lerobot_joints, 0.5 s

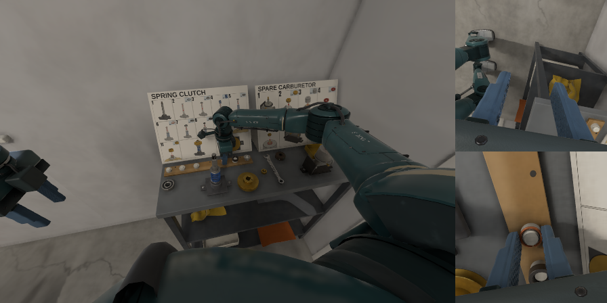R joints 80 34 -93 77 -96 78 -36, 541 -196 29, 1 1 -100, 98 -19 0, 24. L joints 128 58 -125 117 -73 81 -49, 395 260 196, -1 0 -100, 98 -19 -1, 46. Torso joints 421. Base. Camera 106 -32 505, 68 -28 -68, -39 -92 0
{"right_j1.pos": 79.5, "right_j2.pos": 34.0, "right_j3.pos": -93.4, "right_j4.pos": 76.7, "right_j5.pos": -96.2, "right_j6.pos": 78.4, "right_j7.pos": -35.6, "right_grip.pos": 22, "left_j1.pos": 128.1, "left_j2.pos": 57.5, "left_j3.pos": -124.8, "left_j4.pos": 117.1, "left_j5.pos": -72.9, "left_j6.pos": 80.6, "left_j7.pos": -48.9, "left_grip.pos": 41, "t1.pos": 421.1, "forward.pos": 0.0, "left.pos": 0.0, "turn_left.pos": 0.0}

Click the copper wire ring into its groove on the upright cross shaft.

{"right_j1.pos": 87.5, "right_j2.pos": 36.6, "right_j3.pos": -89.8, "right_j4.pos": 84.8, "right_j5.pos": -91.7, "right_j6.pos": 87.9, "right_j7.pos": -30.9, "right_grip.pos": 11, "left_j1.pos": 128.1, "left_j2.pos": 57.5, "left_j3.pos": -124.8, "left_j4.pos": 117.1, "left_j5.pos": -72.9, "left_j6.pos": 80.6, "left_j7.pos": -48.9, "left_grip.pos": 41, "t1.pos": 421.2, "forward.pos": 0.1, "left.pos": -0.1, "turn_left.pos": 0.0}
